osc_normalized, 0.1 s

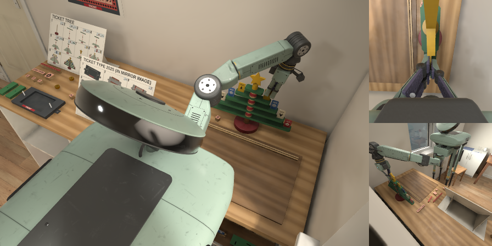R 820 -138 231, 0 17 -99, 100 5 1, 2. Base. Camera -133 -242 986, 60 33 -73, 48 -88 0

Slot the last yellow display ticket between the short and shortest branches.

[0.004, 0.002, 0.024, 0.000, 0.000, 0.000, 0.99, 0.000, 0.000, 0.000]
